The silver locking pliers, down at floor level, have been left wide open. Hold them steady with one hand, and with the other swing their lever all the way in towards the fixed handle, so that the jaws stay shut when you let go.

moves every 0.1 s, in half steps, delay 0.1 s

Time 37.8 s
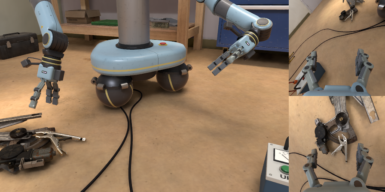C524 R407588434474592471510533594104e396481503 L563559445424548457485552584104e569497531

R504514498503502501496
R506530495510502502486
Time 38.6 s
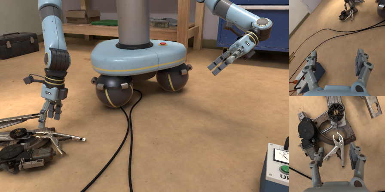C524 R410604432471596494510510599069e412493489 L563559445424548457485552584104e569497531

R498548501520500500500
R496540502
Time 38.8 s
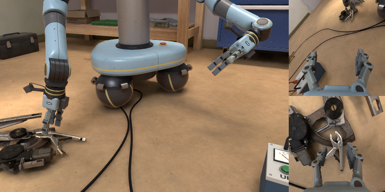C524 R410611432471595505511498599058e420495480 L563559445424548457485552584104e569497531

R495528504
R496516502
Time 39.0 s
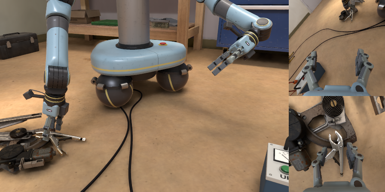C524 R410615432471595508511495599058e426496474 L563559445424548457485552584104e569497531

R498506501
hold
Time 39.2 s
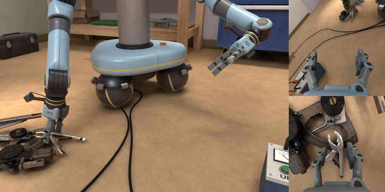C524 R410617432471595508510495599058e428496471 L563559445424548457485552584104e569497531

R500500500
R500500500500500500460
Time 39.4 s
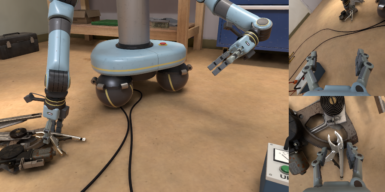C524 R410617432471595508510495599058e429496471 L563559445424548457485552584104e569497531

R500500500500500500460
R498500501500500500460
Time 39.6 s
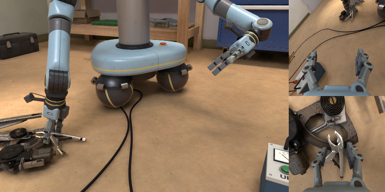C524 R410617432471595508510495599058e429496471 L563559445424548457485552584104e569497531

R499500503500502500460
R499500503500502500460
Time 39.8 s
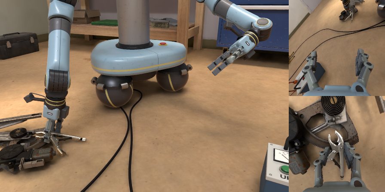C524 R410617431471595507510495599040e429496471 L563559445424548457485552584104e569497531

hold
hold
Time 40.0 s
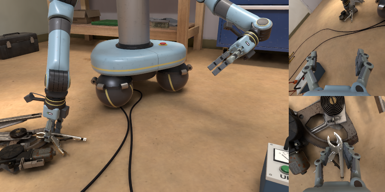C524 R410617432471595508511495599038e429496471 L563559445424548457485552584104e569497531

hold
R498488501 L494498492
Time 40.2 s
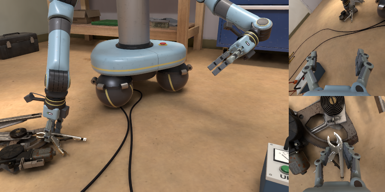C524 R410617432471595508511495599038e429496471 L563559445424548457485552584104e569497531

R503472501 L487496480499500498488
R516446497497496499500 L480494470
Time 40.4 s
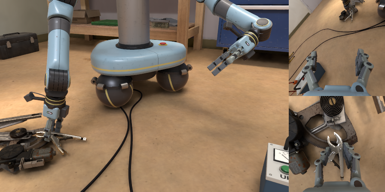C524 R410616432470595508511495599038e428496472 L562559444424548457485552584104e569497530

R535426495494492496500 L476496467501500497476
R551426492485476487500 L474496461
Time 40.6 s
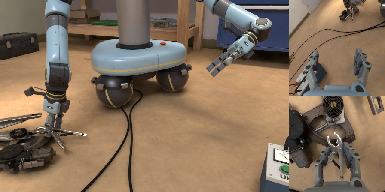C524 R412610432471595506509496599038e422496478 L560558440424548457485552584091e568496528

R568434489474458477500 L471496460499500498482
R586444488468448473500 L470496458498500496500
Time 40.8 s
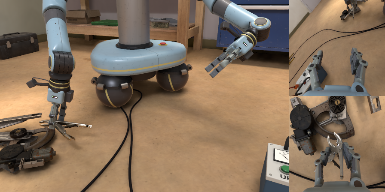C524 R418602431476597498499502600038e416494486 L557558436424549457486552584078e567495524

R604448487465448472500 L471494460498502496480
R618456484468450473500 L471496460
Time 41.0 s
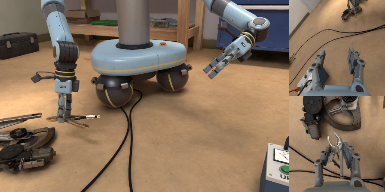C524 R427596429487598482481515597038e410492495 L554558432424549457486553584065e565494521

R626460483468452473500 L472498462501500497481
R635466483471454474500 L473498464
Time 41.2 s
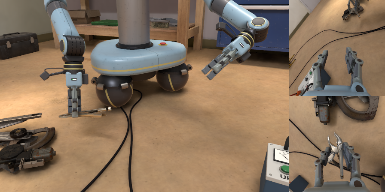C524 R440592428500596471467528590038e409491501 L551557428424549457487553584052e565492517

R634472486474456477500 L475498468499500498481
R635476483475460478500 L474500470498500496500
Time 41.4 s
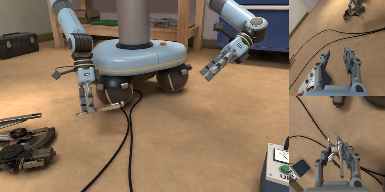C524 R453589427514592462456540580038e412492505 L548557424425550457487553584040e564490513

R636480485475464478500 L473502473498500496480
R637482487478466479500 L477504478
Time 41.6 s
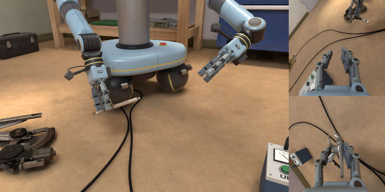C524 R467587425526587457449550570038e418494507 L545557421425551457488554584027e564488510

R637484487478466481500 L478504481499500498484
R636488485480468480500 L479506487
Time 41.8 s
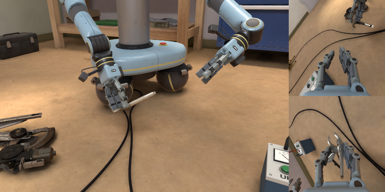C524 R481586424536581454444558559038e425497508 L543558418425551457488554583014e563487507

R632490487481470482500 L481508491501500497490
R621490487483474486500 L478516501500500496500
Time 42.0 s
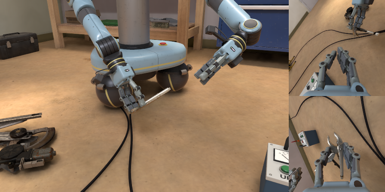C524 R495585422547575453443566549038e433499507 L540559417426551457489554583002e563485505

R605492490485478487500 L477522512
R576494494491484489500 L482522519499502498500
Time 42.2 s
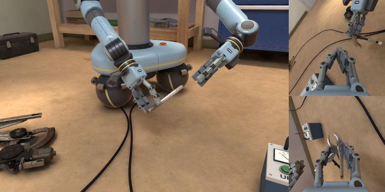C524 R507584421554570453442571539038e440500505 L538561417427552457490554583000e562485504

R549496496495490494500 L492516517
R523496498 L498506510499500498500
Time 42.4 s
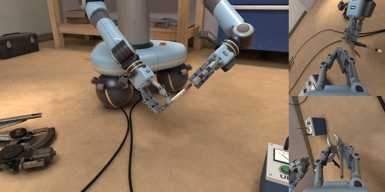C524 R514584421558567454442574534038e445501503 L536563419426553457490555583000e561486505

R508498499499498498500 L501502506
hold
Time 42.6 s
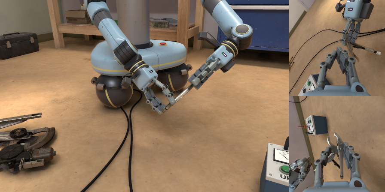C524 R516584421559567454442574533038e447501502 L536564420427553457491555583000e560486506

hold
L502504504
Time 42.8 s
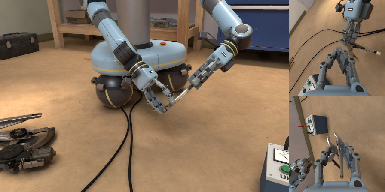C524 R516584421559566454442575533038e447501502 L536564420427553457491555583000e560487507

L503512512499502503500
L503518521498504505500
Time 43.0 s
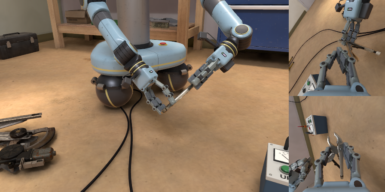C524 R516584420559566454442575533038e447501502 L537564421427553457491555583000e560487507

L501522526498506505500
L498522529
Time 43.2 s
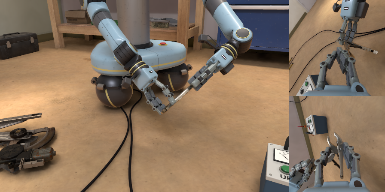C524 R516584420559566454442575533038e447501502 L537567423425551458491555583000e562486506

L499522531499502503500
L495524533
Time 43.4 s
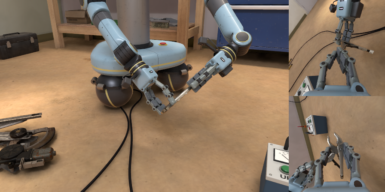C524 R516584421559567455442574533038e447501502 L537569426424550458491556583000e564484504

L489526529
L484526527
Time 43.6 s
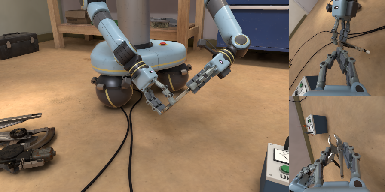C524 R516584421559566455441574532038e447501502 L536571429423549458491556583000e565485505

L483528525501500497500
L481526522e502492490
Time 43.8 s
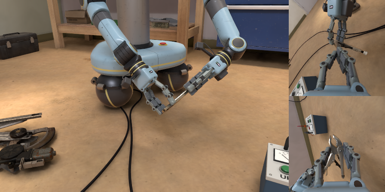C524 R516584421559567455441574532039e447501502 L535574432424549458491556583000e565485506

L480524518501498497500e495500498
L485516511501498497500e489508509
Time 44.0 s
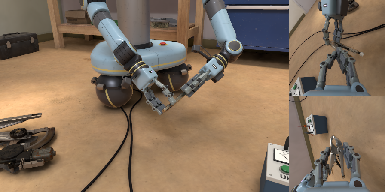C524 R516584420559566455442575533039e447501502 L533577434424550458491556583000e565485505

L491510509e487512515
L497504503499500498500e494504507
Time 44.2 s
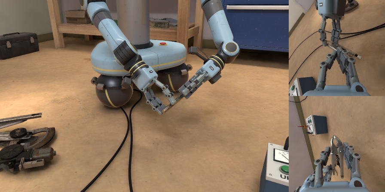C524 R516584420559566454442575533039e447501502 L532579435425551458491555583000e564486506

hold
hold
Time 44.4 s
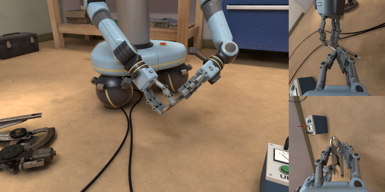C524 R516584421559566455442574533037e447501502 L532579435425551457491556582000e563487507

hold
L506492499
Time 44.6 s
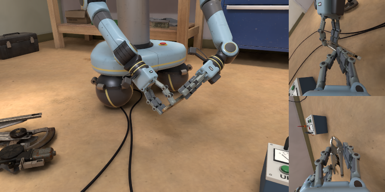C524 R516584421559566455442574533037e447501502 L531579435425551457491556582000e563486507

L515482500
L525476502
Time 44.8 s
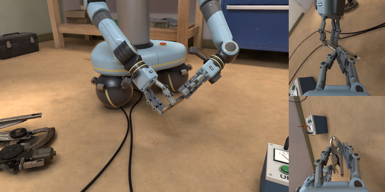C524 R516584420559566454442575533037e447501502 L532578435425551458492556583000e562488508

L526474504
L516482502
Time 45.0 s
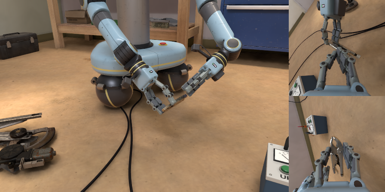C524 R516584420559566454442575533037e447501502 L535576436425552458492556583000e560491514

L504492500
hold
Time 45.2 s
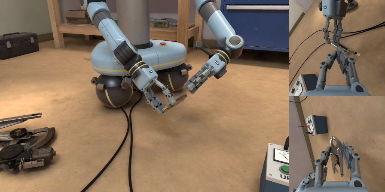C524 R516584420559566454442575533037e447501502 L536574436425552458492555583000e559493517

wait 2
L512490501
R498496501 L525478502
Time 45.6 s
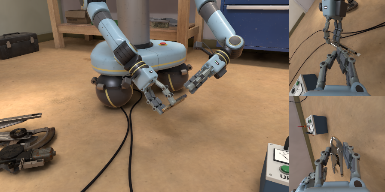C524 R516584420559566454442575533037e447501502 L536574436425551458492556583000e559493517

R486496502503502501500 L540466506
R469498503505506502500 L549460511500500500521
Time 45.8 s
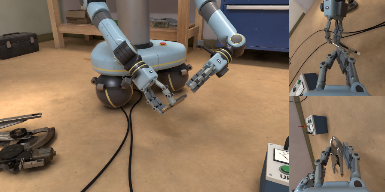C524 R516584421559566454442575533037e447501502 L539572436425551458492556583000e559494518

R441498505509510505500 L557456514
R414500508512516508500 L557458514499500503540
